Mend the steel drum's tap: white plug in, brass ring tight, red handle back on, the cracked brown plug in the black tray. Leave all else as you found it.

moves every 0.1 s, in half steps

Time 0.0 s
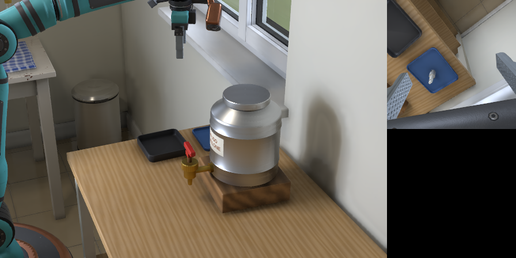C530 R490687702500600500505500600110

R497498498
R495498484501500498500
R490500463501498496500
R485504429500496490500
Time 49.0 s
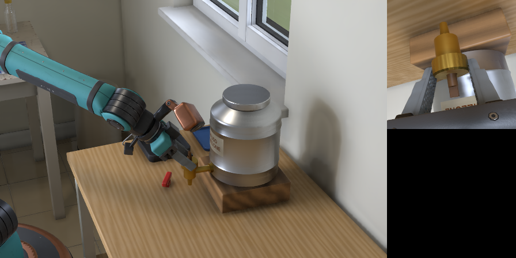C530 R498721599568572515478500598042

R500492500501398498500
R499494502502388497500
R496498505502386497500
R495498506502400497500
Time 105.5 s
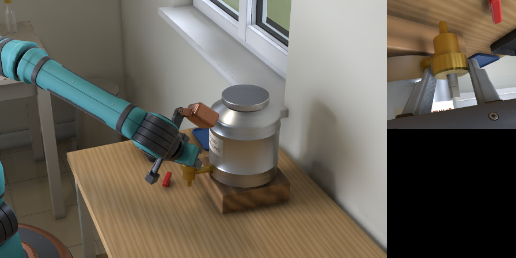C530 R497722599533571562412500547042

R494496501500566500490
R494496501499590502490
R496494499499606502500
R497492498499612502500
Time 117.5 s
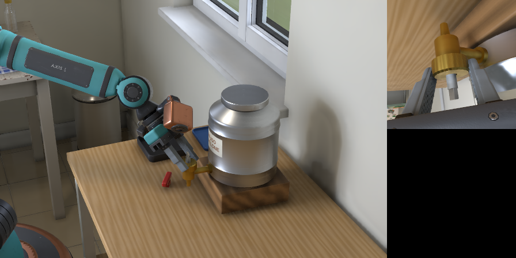C530 R497722596558572462554501584042

R498494499498590496500
R497496500498588496500
R497496500496576495518
R497496500498552496500
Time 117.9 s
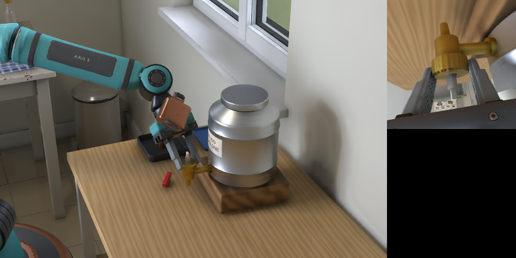C530 R496722595538572442583501556042

R499498502500530497500
R497498500498498499500
R499498502500464500500
R500498503500434500500
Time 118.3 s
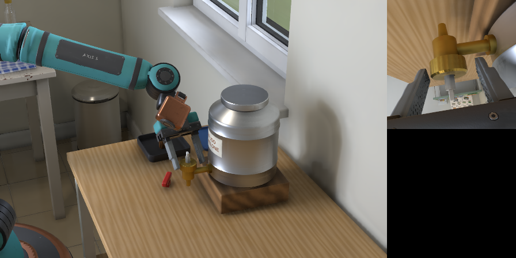C530 R497722596532571437589501546060

R500496503501418498500
R500496503501412498500
R502496504501418498500
R502494504500424497500
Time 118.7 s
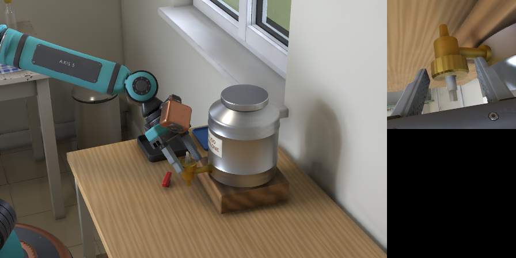C530 R497723596555572458560500580060

R500494503500432497500
R500494503500438497500
R500494503500442497500
R500496503500444497500
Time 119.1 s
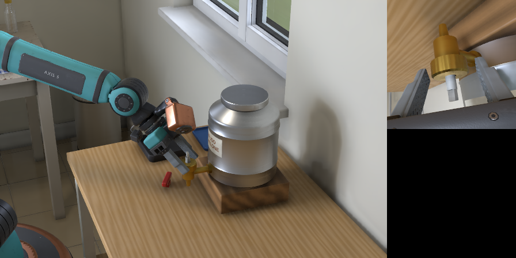C530 R497722597566572477533500595060

R498496503500442497500
R498496503500438497500
R499496504501432498500
R501494506501424498500
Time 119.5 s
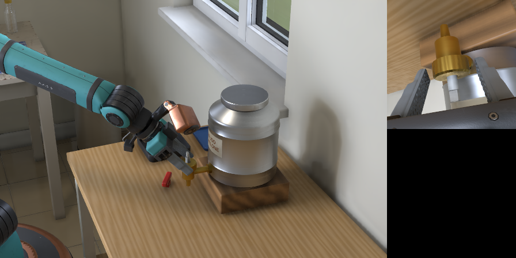C530 R497723597570572499502500600060

R500494507501410498500
R498494509501396498500
R497494508502384497500
R495496506502380497500
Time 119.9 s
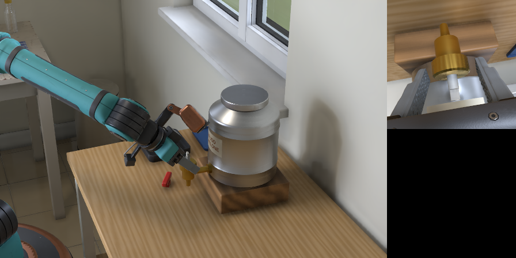C530 R497722598562572531455500590060

R494496505502392497500
R492496504503412500500
R492496504503442500500
R493498502502468501500
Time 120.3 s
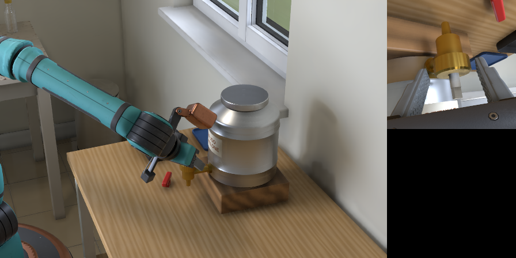C530 R497722598536571561413500550060

hold
hold
hold
R499498502
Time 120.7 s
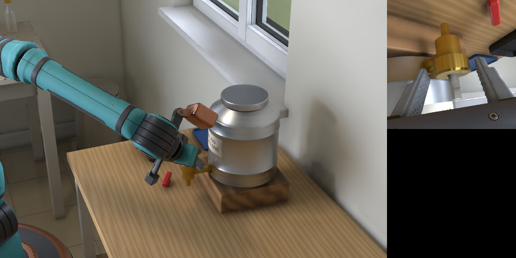C530 R496722598532571563411500545060

R499498502500500500460
R498496503500500500460
R498498503500504500460
R498496503500518500460
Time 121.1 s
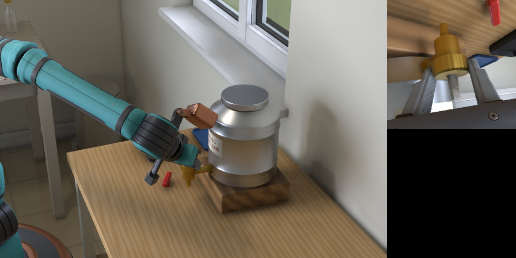C530 R496722598532571563411500545042

R498496503500536500490
R498496503500564500490
R497496500500590500490
R497494500500606500500
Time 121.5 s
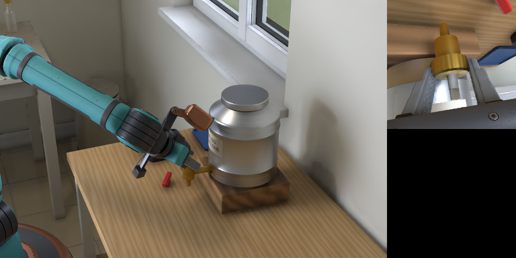C530 R497722598552571548432500573042

R498492499500612500500
R500492500499606502500
R501492498500598500500
R503492500500586500500
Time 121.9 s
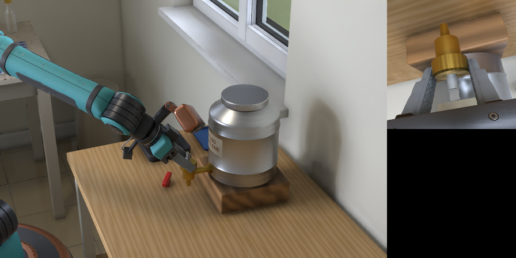C530 R497722598568572516476501597042

R503492500501576498500
R502492501501568498500
R501494498500562497500
R501494498501560496500
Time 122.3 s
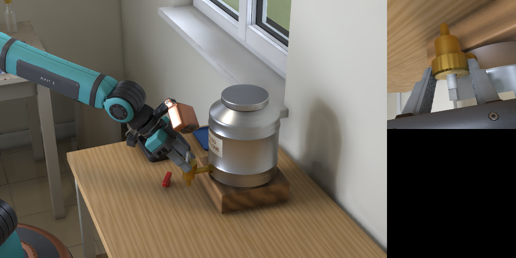C530 R497722597568572486519501598042

R501494498501558496500
R501492498500558497500
R503490500500562497500
R504488498500568497500
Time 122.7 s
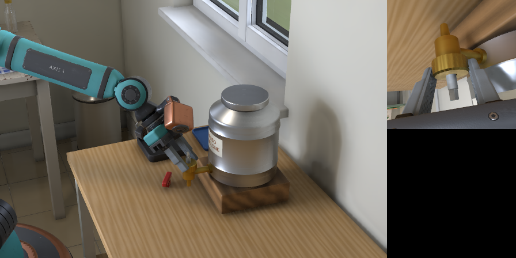C530 R497722596560572465550501587042

R501490498498578496500
R498494499498590496500
R497496500498588496500
R497496500498574496518
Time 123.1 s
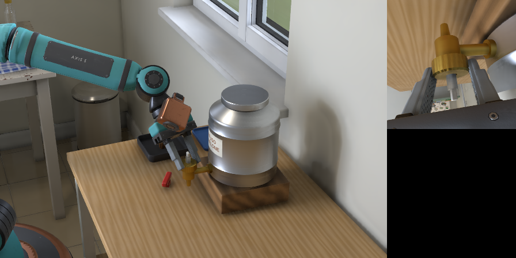C530 R496722596538572442583501556042

R497496500498552496500
R497498500498530496500
R498498499498498499500
R499498502500464500500
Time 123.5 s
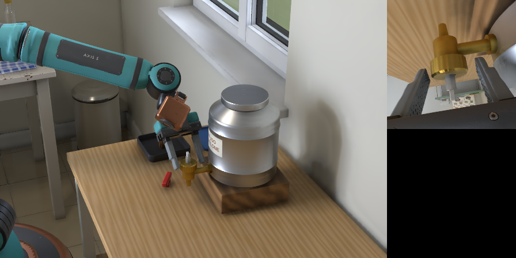C530 R496722596530571436591500542060

R500498503500434500500
R500496503500418500500
R502496504500414500500
R502496504501418498500
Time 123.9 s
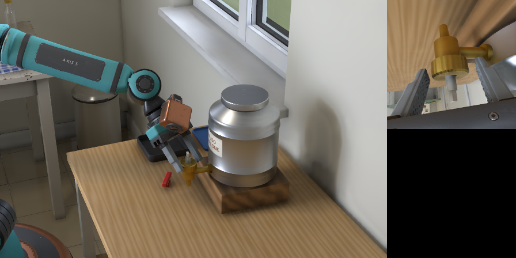C530 R497723596550572452569501572060

R502496504500424497500
R500494503500432497500
R499494502500438497500
R500494503500442497500
